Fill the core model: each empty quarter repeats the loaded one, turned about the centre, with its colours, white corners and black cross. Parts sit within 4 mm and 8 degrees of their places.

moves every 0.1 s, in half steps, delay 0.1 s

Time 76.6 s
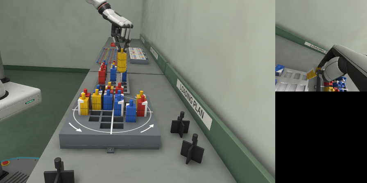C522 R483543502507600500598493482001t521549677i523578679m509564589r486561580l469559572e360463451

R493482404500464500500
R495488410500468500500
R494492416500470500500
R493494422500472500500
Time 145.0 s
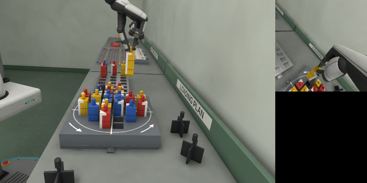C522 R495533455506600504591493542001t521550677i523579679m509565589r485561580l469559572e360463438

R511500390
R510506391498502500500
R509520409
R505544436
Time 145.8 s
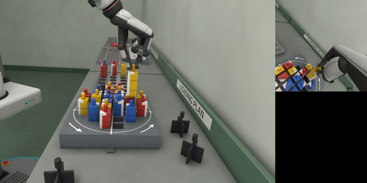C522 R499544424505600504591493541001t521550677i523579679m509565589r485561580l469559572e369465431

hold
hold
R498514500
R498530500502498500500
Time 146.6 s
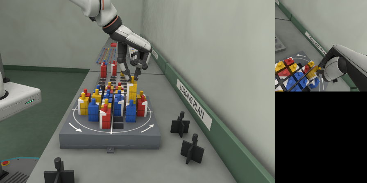C522 R499555424506600504591493542001t521550677i523579679m509565589r485561580l469559572e372466430

R496536499
R496526499
R498524498
R498526500
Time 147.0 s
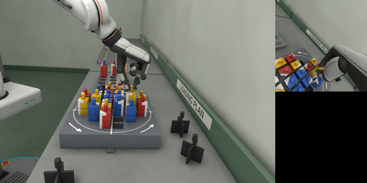C522 R499565424506600504590493542001t521550677i523579679m509565589r485561580l469559572e374467430

R498530500
R498532500
R496528499
R496522499
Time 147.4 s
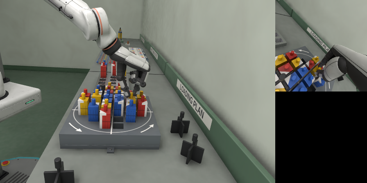C522 R499573424505600504590493542001t521550677i523579679m509565589r485561580l469559572e377468429

R498510500
R498502500
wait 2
Rt501509498i502491497
R498500500t499500500i500499500
R498498500t500499500i500501500
R496496501t500499500i499502500
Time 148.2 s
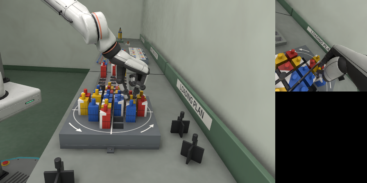C522 R499574424506600504590493542002t520549677i523580679m509565589r485561580l469559572e378469429

R496484501t500499500i499502500
R496468503t500498500i499503500
R490458524t501492499i499510499m500497505r500497504l501498504
R480460548t501488499i499514499m500499505r501496505l500498504
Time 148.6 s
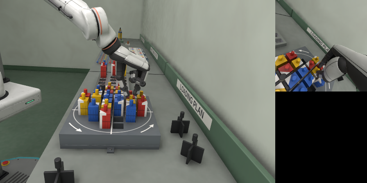C522 R499571424506600504590493542005t520547677i522582679m509565589r485561580l469559572e376468429

R470474574t501491500m500499510r500498508l501497508
R463490590t500497500m500500507r500499505l501499505
R462500596m500500504r500500503l501500504
R462498598m500500503r500500503l501500502
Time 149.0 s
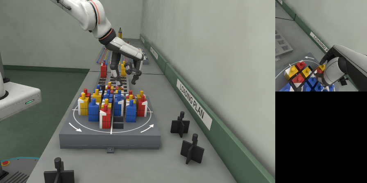C522 R492566442506600504591493542021t521536676i521596678m509562600r486557588l469556580e368465434

R462498596m499500503r500500503l500500502
R460498598m499500503r500500503l500500503
R462498596m500500503r500500503
R462498596m500500503l501499502
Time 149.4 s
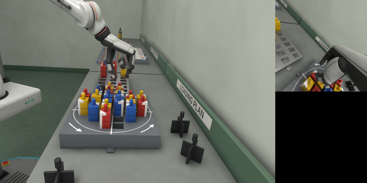C522 R485566464506600504591493542021t521537676i522597678m509562603r486557592l469556583e359463439

R461498594
R461498594
R462496596
R462498596
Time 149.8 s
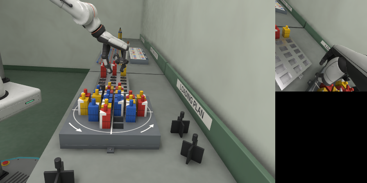C522 R477566485506600504591493542021t521537676i522597678m509562605r486557593l470555585e354462441

R462498598
R464498596
R464498596500500500500
R462498596
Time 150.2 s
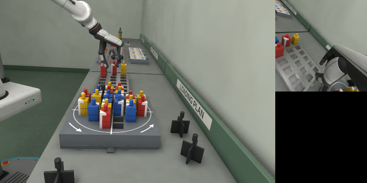C522 R469566507506600504590493542021t521537676i522597678m509562605r486557593l470555585e353462444

R462498596
R462498596
R462500596
R462498596
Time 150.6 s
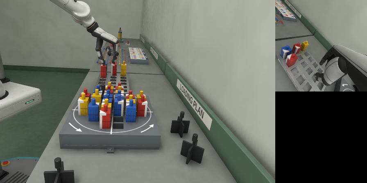C522 R461566529506600503591493542021t521537676i522597678m509562605r486557593l470555585e355462448

R462500596
R465500591
R469506580
R473512566
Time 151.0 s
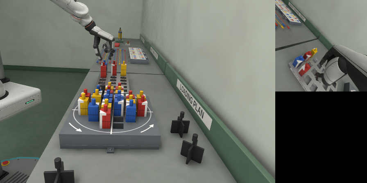C522 R454566550506600503591493542021t521537676i522597678m509562605r486557593l470555585e358464456

R481518544
R490518524
R495510507
R498502500
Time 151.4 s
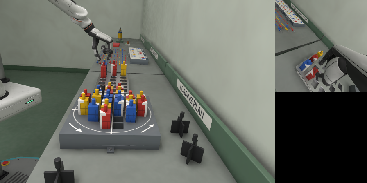C522 R450570559506600503591493542021t521537676i522597678m509562605r486557593l470555585e361466463

hold
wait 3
R501498496
hold
R499500496
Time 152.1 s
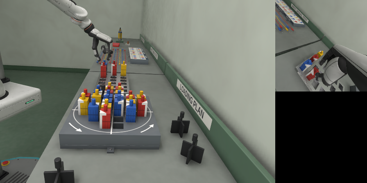C522 R450570559506600504590493542021t521537676i522597678m509562605r486557593l470555585e361466463

hold
hold
hold
R500504500t500504500i500495500
R500510500
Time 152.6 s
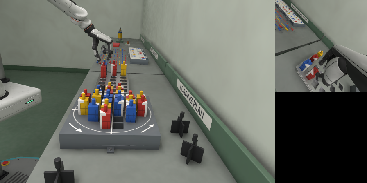C522 R450571559506600504590493542021t521537676i522597678m509562605r486557593l470555585e361466463

R498514500i500495500
R498514498t500503501i500495500
R500514498i500495500
R500512498t500504500i500494500
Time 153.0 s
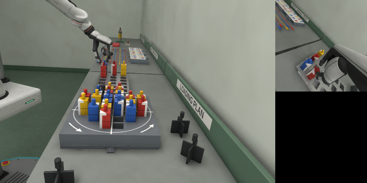C522 R450574559506600504590493542014t521541677i522591678m509562605r486557593l470555585e362467464

R500510498t500506500i500494500
R500506498t500506500i501494500
R500504498t500505500i501494500
Rt500506500i501494500
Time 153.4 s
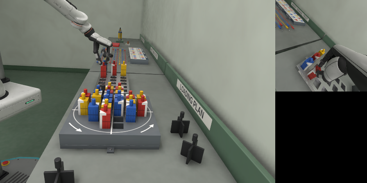C522 R450576559506600504590493542005t521546677i522584678m509562605r486557593l470555585e362467465

Rt500502499i500498499
Rt501507497i501492497m500500498r500500499l500500498
Rt501513496i502487495m500500495r500500496l501500496
Rt501517495i502484494r500500496
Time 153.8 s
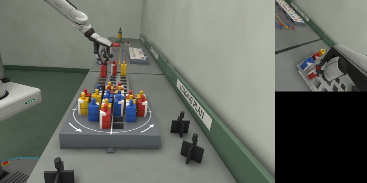C522 R450576559506600504590493542001t522549677i523581678m509562605r486557593l470555584e362467465

R498494498m500500495r500500496l501501496
R498482498i503484494m500500496r500500496l501501496
R500464498m500500496r500501496
R500442498t502516495m500500496r500501496l500501497
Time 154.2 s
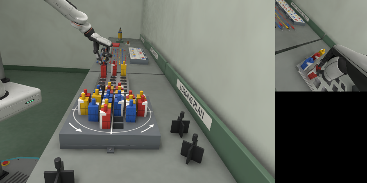C522 R450575559506600504590493542000t521550676i523580678m509562598r486557588l470556579e362467464

R501422496m500500496r500501496l500501497
R505410481500504500500m500500496r500501496l500501497
R509406460498512500500m500500496r499501497l500501497
R515412436498520500500m500501496r499501497
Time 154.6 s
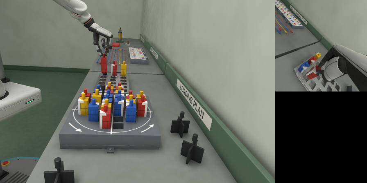C522 R451560557506600504591492541000t521550677i523580678m509563593r486558583l470558575e358465459

R519424422500526502500
R523438411500530502500r500502499l500501499
R526448404498532500500
R525458400496534501500
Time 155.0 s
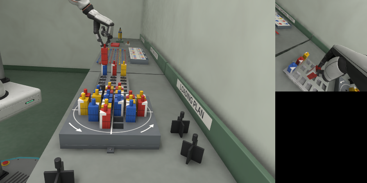C522 R455543541506600504597493523000t521550677i523580678m509564590r486559580l469559573e352462450

R527464396496534501500
R528470392498534500500
R528476392498532498500
R528482392496532499500
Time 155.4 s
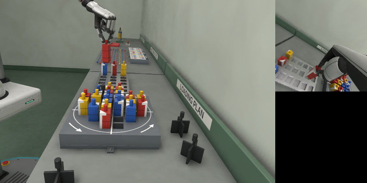C522 R460536522507600502600493502000t521550677i523580678m509564590r486560580l469559572e347461443

R528486390496534501500
R530490389496534501500
R528496390496534501500
R528498390496532499500
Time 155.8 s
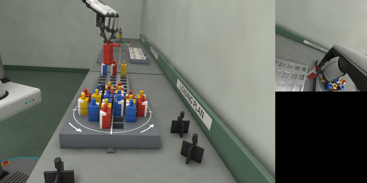C522 R466532496506600500597494475000t521550677i523580678m509564590r486560580l469559572e344461440

R528500390498532498500
R527500388498534498500
R528500390496534501500
R528500392496532501500
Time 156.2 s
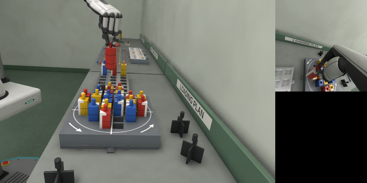C522 R472532472506600499587494452000t521550677i523580678m509564590r486560580l469559572e343461439

R530500389496534499500t503517495i502485495r499501499
R528500390496534499500
R528500390498534500500
R529500387498534500500
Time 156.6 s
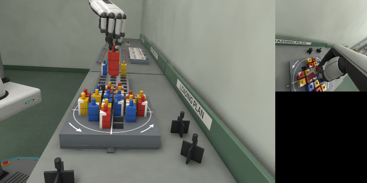C522 R478532448505600497573494432000t521551677i523580678m509564589r485561579l469559572e348461440

R528500390496532499500
R528504390496532499500
R525512396496530499500
R521534419496524499500
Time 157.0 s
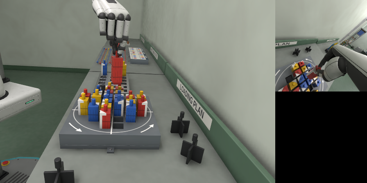C522 R484532425504600496555495416000t521551677i523580678m509564589r485561579l469559572e356462440

R513554447498518498500
R505554471498510500500
R500540488
R499520496498502498500
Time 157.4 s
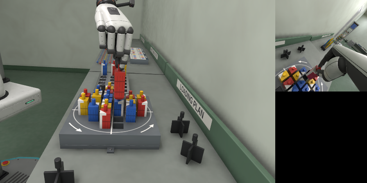C522 R487542412503600495543495410000t521551677i523580678m509564589r485561579l469559572e364464440

hold
hold
hold
hold
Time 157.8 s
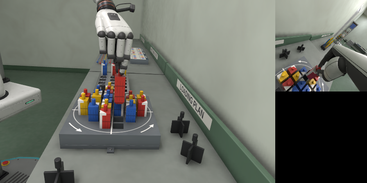C522 R488545411503600494542493410000t521551677i523580678m509564589r485561579l469559572e365464440

hold
R496498501
hold
hold
